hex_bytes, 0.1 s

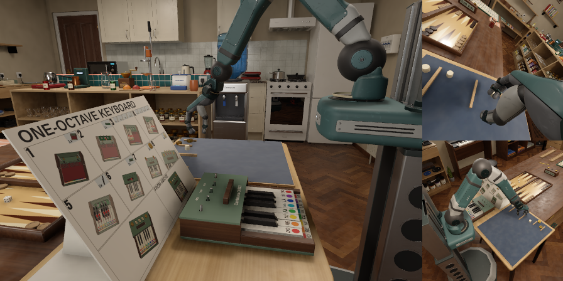R -52 231 942, 7 99 -13, -83 13 55, 39, tips 15 20 124, 24 74 125, 6 74 125. Base. Camera 341, 0 28 96, 100 1 0

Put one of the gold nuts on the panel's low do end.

75490C7FA7AB74A74398E800800800800800800800800800800800800
